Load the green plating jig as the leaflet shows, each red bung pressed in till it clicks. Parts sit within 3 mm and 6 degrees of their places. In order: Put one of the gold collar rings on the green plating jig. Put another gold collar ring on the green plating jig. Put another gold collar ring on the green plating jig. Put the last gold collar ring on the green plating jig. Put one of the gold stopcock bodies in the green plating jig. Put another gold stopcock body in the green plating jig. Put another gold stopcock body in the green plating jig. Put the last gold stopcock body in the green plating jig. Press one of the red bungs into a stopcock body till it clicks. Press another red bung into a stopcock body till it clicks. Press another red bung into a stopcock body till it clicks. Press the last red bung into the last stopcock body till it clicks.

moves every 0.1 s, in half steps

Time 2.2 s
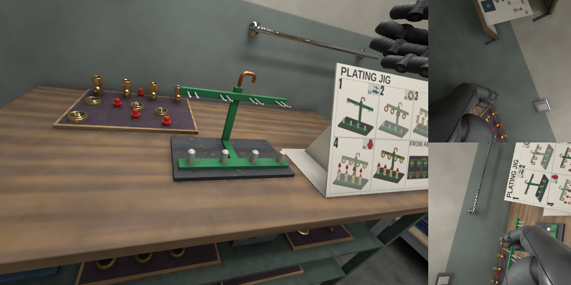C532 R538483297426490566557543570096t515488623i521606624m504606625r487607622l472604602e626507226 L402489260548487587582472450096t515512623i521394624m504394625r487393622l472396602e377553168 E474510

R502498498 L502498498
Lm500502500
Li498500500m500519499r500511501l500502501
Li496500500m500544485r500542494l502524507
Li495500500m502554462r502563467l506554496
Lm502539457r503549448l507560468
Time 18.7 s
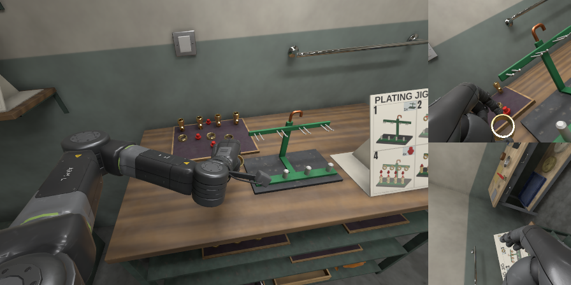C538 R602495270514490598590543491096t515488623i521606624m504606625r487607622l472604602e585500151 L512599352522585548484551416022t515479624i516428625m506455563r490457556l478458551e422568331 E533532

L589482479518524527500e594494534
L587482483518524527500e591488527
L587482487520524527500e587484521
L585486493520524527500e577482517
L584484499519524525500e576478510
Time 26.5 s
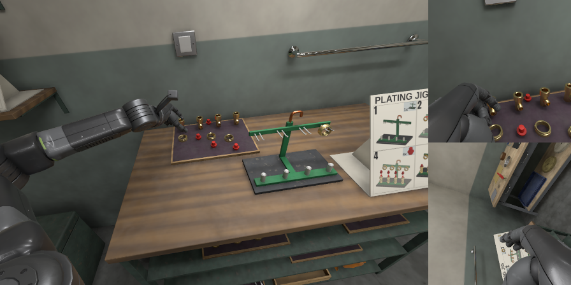C538 R602495270514490599590543491096t515488623i521606624m504606625r487607622l472604602e586500151 L460591397547582534533519408038t515490624i515417625m506457574r490459566l479461560e387557306 E533532

L454576561482478473500
L456576560482478473500
L465568548485482479500
L478554533491488487500
L491530516496494494500
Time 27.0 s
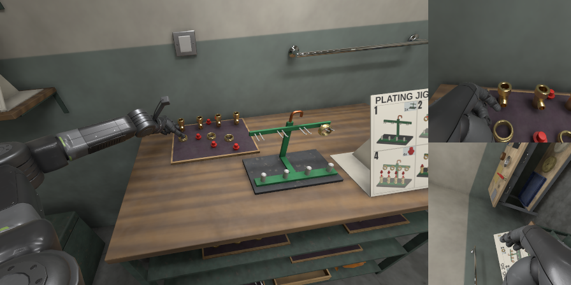C538 R602495270514490599590543491096t515488623i521606624m504606625r487607622l472604602e586500151 L453607409555577530547501412038t515490624i515417625m506457574r490459566l479461560e391560310 E533532

L498512504
hold
hold
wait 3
L504496500
L506496500
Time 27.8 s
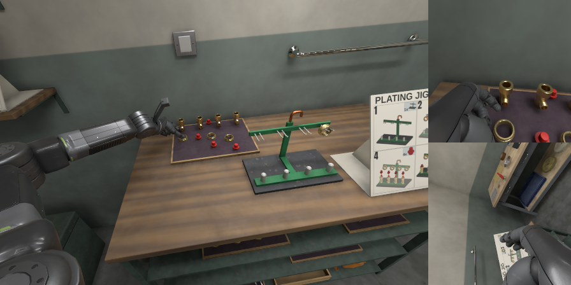C538 R602495270514490599590543491096t515488623i521606624m504606625r487607622l472604602e586500151 L452609409556577531548500412038t515490624i515417625m506457574r490459566l479461560e391560310 E533532

hold
L504498500
hold
hold
L502516508
L503532516
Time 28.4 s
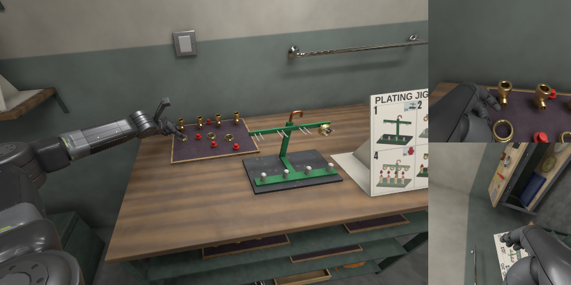C538 R602495270514490598590543491096t515488623i521606624m504606625r487607622l472604602e585500151 L453609410556577531548500412038t515490624i515417625m506457574r490459566l479461560e392561311 E533532

L503538516
L501532510t500497500i500503500
L502524504t500495500i500505500
L502520500t500495500i500505500
L502512500t500496500i500505500
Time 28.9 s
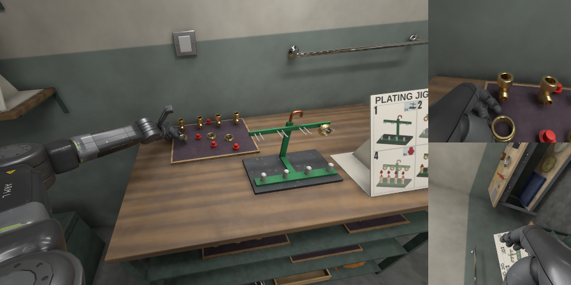C538 R602495270514490599590543491096t515488623i521606624m504606625r487607622l472604602e585500151 L453617412556577531548500412031t515485624i515422625m506457574r490459566l479461560e394563313 E533532

Lt500496500i500505500
Li500504500
L502498498t500496500i500504500
Lt500496500i500504500
Li500504500
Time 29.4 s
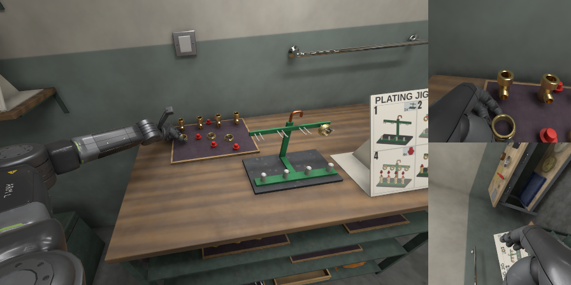C538 R602495270514490598590543491096t515488623i521606624m504606625r487607622l472604602e585500151 L453618412556577531548500412023t515481624i515427625m506457574r490459566l479461560e394563313 E533532

Lt500499500i500502500
Lt500494499i500506499m500500498r500500498l500499498
Lt500489498i501511498m500500497r500500497l501500497
Lt500488497i501512497m500500497r500500497l501499497
Lt501487497i502513497m500500497r500500497l501499497
L502486498t501487498m500500497r500500497
L504464496m500500497r500500497l500500498
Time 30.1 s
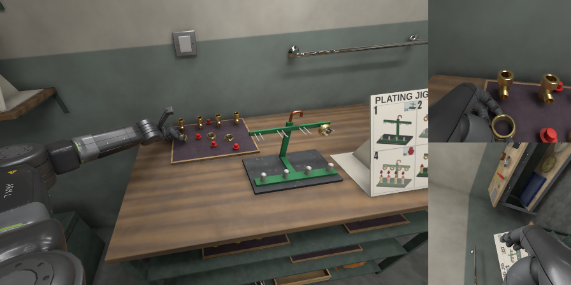C538 R602495270514490599590543491096t515488623i521606624m504606625r487607622l472604602e585500151 L453618412556577531548500412022t515479624i516429625m506457570r490459562l479460556e394563313 E533532

L519448483504506506500i501513497m500500497r500500497l500500498
L543446458511512515500
L564452436515518523500m500500497r500499497l500499498
L574454426519522525500
L577456422518524527500m500500497l500499498
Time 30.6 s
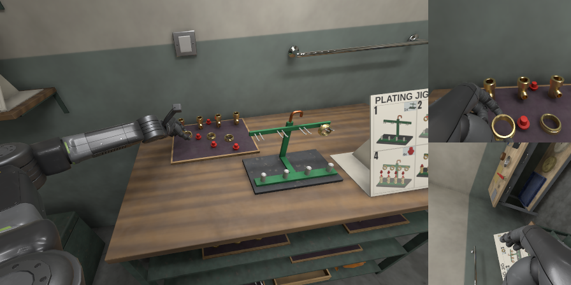C538 R602495270514490598590543491096t515488623i521606624m504606625r487607622l472604602e586500151 L463606401549581533538514408022t515479624i515429625m506457565r490459558l479459553e391561310 E533532

L577458420518524527500m500499498r499499499
L579458421518524527500
L581458421518524527500
L579460421518524527500m500499499r500499499
L579460421518524527500e523496525
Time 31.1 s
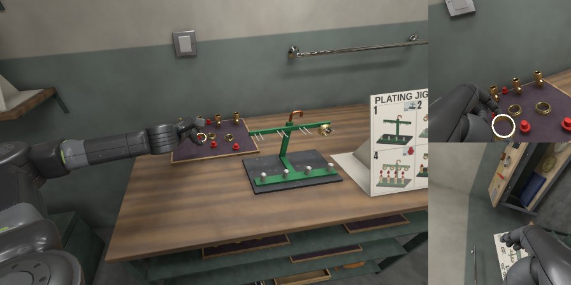C538 R602495270514490598590543491096t515488623i521606624m504606625r487607622l472604602e585500151 L479597383538584538516534407022t515479624i515429625m506456563r490458557l478459551e392561311 E533532

L579460423518524527500e528498532
L578462427518524529500
L578466431518524529500
L580468437518524527500
L580474443518524527500
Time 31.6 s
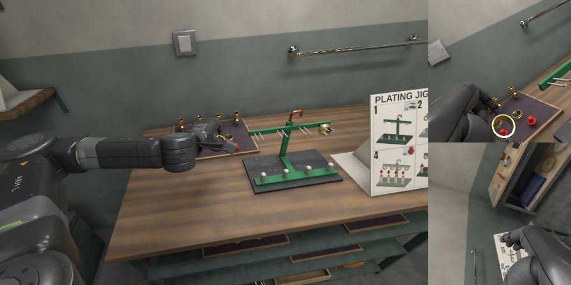C538 R602494270514490598590543491096t515488623i521606624m504606625r487607622l472604602e585500151 L498587362526584547485551416023t515479624i515429625m506455562r490457556l478459551e402561320 E533532

L581478451518524527500
L578482461518524527500e579498547
L580486467518524527500e579494545
L580490473518524527500e582492539
L579494479518524527500e578496535
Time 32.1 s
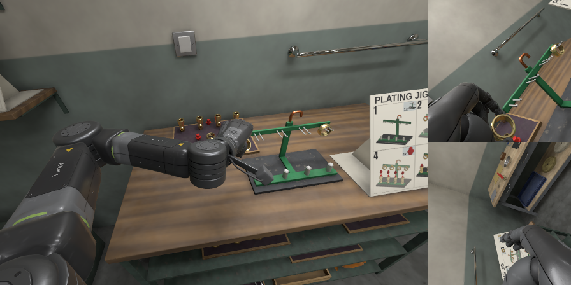C538 R602495270514490598590543491096t515488623i521606624m504606625r487607622l472604602e585500151 L517583352518581556456558431023t515479624i515429625m506455562r490457556l478459551e421562331 E533532

L579496487520524527500e576492529
L579502493520524527500
L580502499520524527500
L580506503518522527500
L580508505518524527500
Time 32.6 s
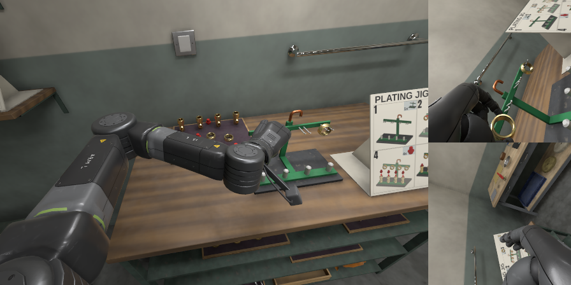C538 R602494270514490598590543491096t515488623i521606624m504606625r487607622l472604602e585500151 L536583350512573567431555452023t515479624i515429625m506455562r490457556l478459551e440560336 E533532

L580508507518524527500e566484508
L580508507518524527500e564480506
L578508507519524525500e562482504
L577510515519524525500e558486501
L576508529517522523500e554486499
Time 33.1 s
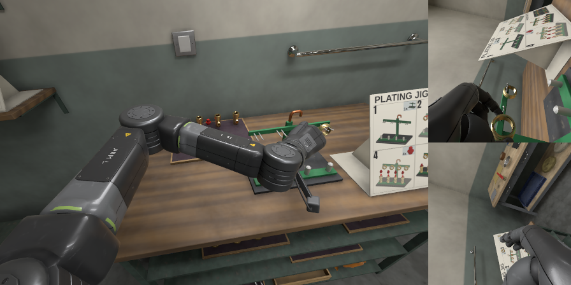C538 R602495270514490598590543491096t515488623i521606624m504606625r487607622l472604602e585500151 L554585351511564576414545474023t515479624i515429625m506455562r490457556l478459551e455556337 E533532

L568504540513516517500e548488497
L545502545506508508500
L522500535502504502500
L507498520
hold
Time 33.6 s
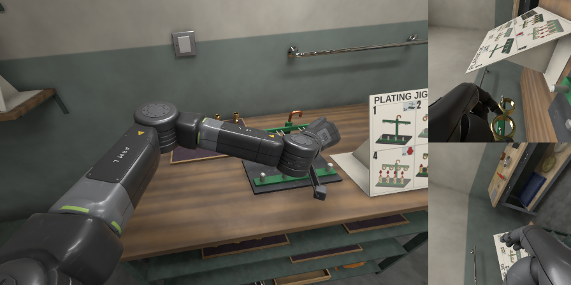C538 R602495270514490598590543491096t515488623i521606624m504606625r487607622l472604602e585500151 L567587360511559580408537486023t515479624i515429625m506455562r490457556l478459551e462555336 E533532

hold
hold
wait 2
L496498500
L492498500
hold
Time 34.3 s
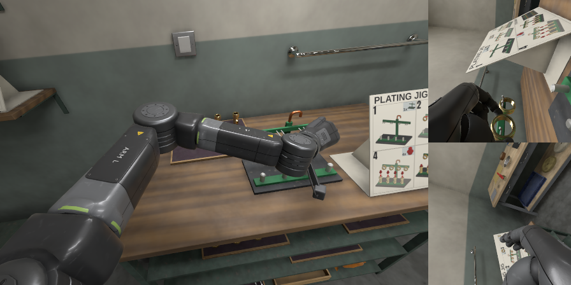C538 R602495270514490598590543491096t515488623i521606624m504606625r487607622l472604602e585500151 L566587360512559580408537486023t515479624i515429625m506455562r490457556l478459551e462555337 E533532

hold
hold
L497496516
L494496530
L492496542
L490498541
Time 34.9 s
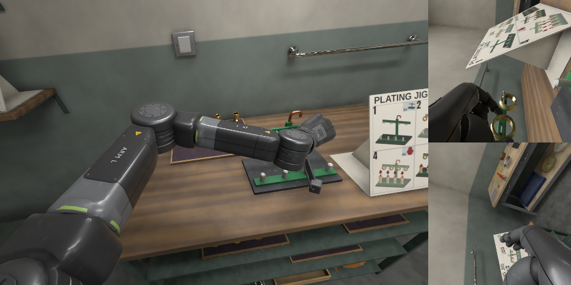C538 R602495270514490598590543491096t515488623i521606624m504606625r487607622l472604602e585500151 L566587364512559580408537486023t515479624i515429625m506455562r490457556l478459551e460555337 E533532

L490502535
L493506524
L495512514
L498512504
L498508500
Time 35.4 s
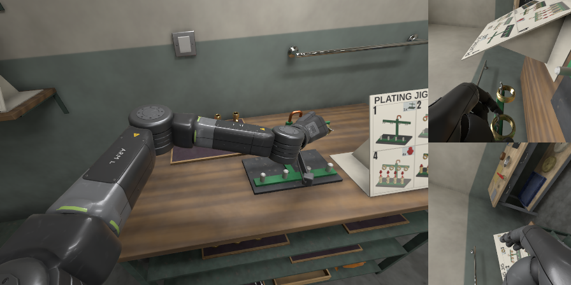C538 R602495270514490599590543491096t515488623i521606624m504606625r487607622l472604602e585500151 L565589370512559579408537486023t515479624i515429625m506455562r490457556l478459551e459557337 E533532

hold
hold
L498500500t502490498i501509498
Lt500497500i500503500
Lt500501500i500499500
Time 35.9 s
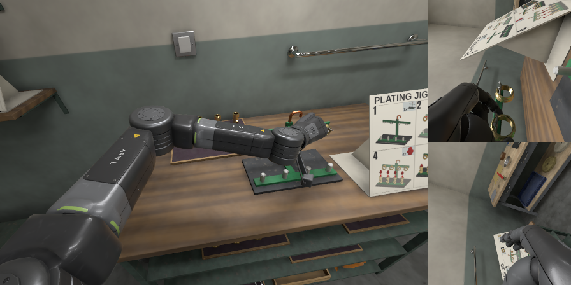C538 R602495270514490598590543491096t515488623i521606624m504606625r487607622l472604602e585500151 L565589370512559580408537486023t515480624i515429625m506455562r490457556l478459551e459557337 E533532

L498500500t500501500i500499500
Lt500502500i500498500
L498500500t500502500i500498500
Lt500504500i500496500
Li500497500m500500501r500500501l500500501
L498498498t500501500i500499500m500501505r500500503
L501496478500498500500t500504500i500496500m500502507r500501504l501502505e508492500
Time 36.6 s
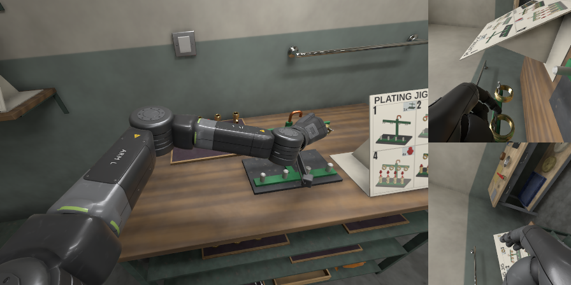C538 R602495270514490598590543491096t515488623i521606624m504606625r487607622l472604602e585500151 L565590370512559580408537486030t515485624i515423625m506455564r490457557l478459552e459558337 E533532

L505492454500498498500t500501500i500498500m500502508r500502507l500501503e514492499
L497478444497490490500t500504500i500495500m500500506l501502504e512496499
L483460453491482479500t500503500i500496500m500499504r500500503l501502503e502500500
L470452466488476471500r500500502l501501503e498502500
L465450478488474471500m500500501r500500502
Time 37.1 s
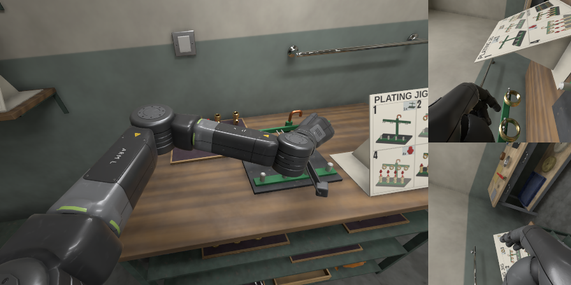C538 R602495270514490599590543491096t515488623i521606624m504606625r487607622l472604602e585500151 L562583360511562577415547474037t515489624i515417625m506456573r490459564l479462558e460557337 E533532

L463452484488472471500
L461456488488472471500m500500501l500500501
L456462495490472471500
L452466503490472471500
L445472511488474471500e476504501
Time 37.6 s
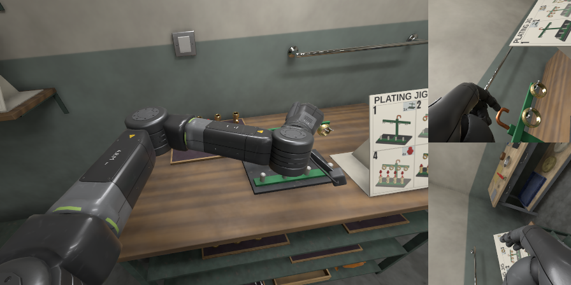C538 R602495270514490598590543491096t515488623i521606624m504606625r487607622l472604602e585500151 L553575358509568573435560453038t515489624i515417625m506456574r490459566l479462559e457558337 E533532

L441476517488474469500e468504500
L436482526488472469500e462506500
L432486532488472471500
L428492536488474471500
L426496540490474471500
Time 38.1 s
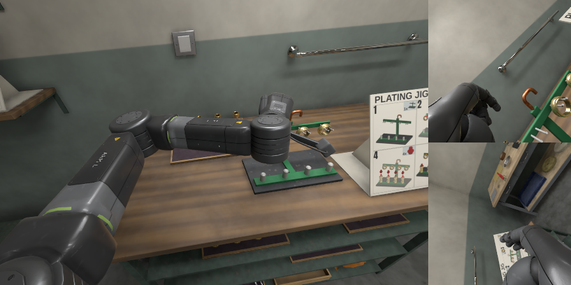C538 R602495270514490599590543491096t515488623i521606624m504606625r487607622l472604602e585500151 L537570365512574566467566432038t515489624i515417625m506456574r490459566l479462559e447560337 E533532

L423500548490472471500e446512491
L421502551488472471500e443510489
L419504553488474471500e441510486
L421510551488474471500e445514485
L423514554490472471500e449514485
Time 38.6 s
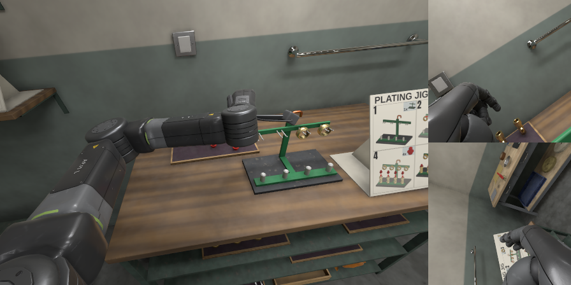C538 R602495270514490599590543491096t515488623i521606624m504606625r487607622l472604602e585500151 L520571376515577561497563422038t515489624i515417625m506456574r490459566l479462559e433564335 E533532

L427516552488472469500e455512485
L431522550488474469500e463514486
L437524548488474469500e467514486
L441530547490474471500e473514486
L445534545490472471500
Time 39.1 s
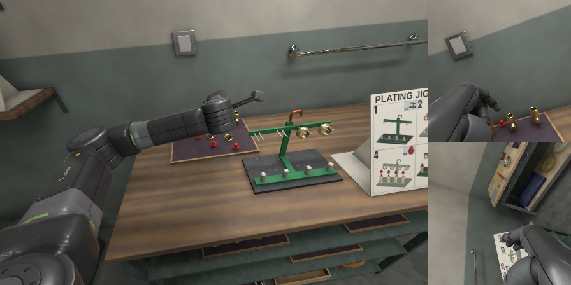C538 R602494270514490599590543491096t515488623i521606624m504606625r487607622l472604602e585500151 L504576389522579557530550419038t515489624i515417625m506456574r490459566l479462559e423567331 E533532

L451540543488472471500
L456546539488474471500
L462552538488474471500
L466558536488474471500
L470560536488474471500
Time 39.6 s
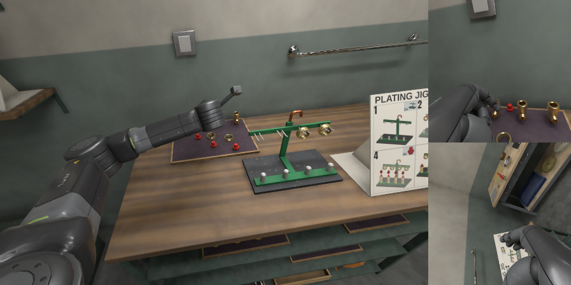C538 R602495270514490599590543491096t515488623i521606624m504606625r487607622l472604602e585500151 L493589401530580553560527425038t515489624i515417625m506456574r490459566l479462559e421572329 E533532

L472562534490474471500e506518498
L474560533490474471500
L474560533490474471500
L478554527491478477500
L485544517493486486500
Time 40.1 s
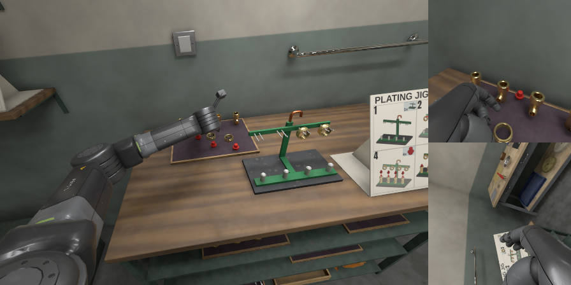C538 R602495270514490599590543491096t515488623i521606624m504606625r487607622l472604602e585500151 L487605410537577552579504439038t515489624i515417625m506456574r490459566l479462559e422577329 E533532

L494528508496494492500
hold
hold
hold
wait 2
L502496500
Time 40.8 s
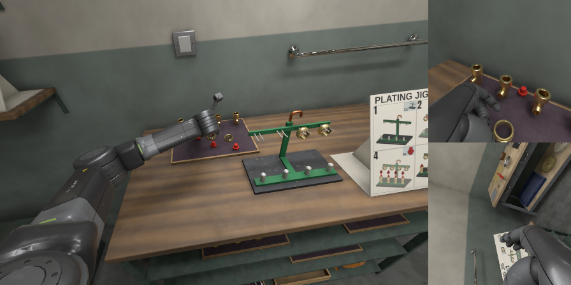C538 R602495270514490599590543491096t515488623i521606624m504606625r487607622l472604602e585500151 L486608411538577552581500441038t515489624i515417625m506456574r490459566l479462559e422579328 E533532

hold
hold
hold
L498516506
L495532514
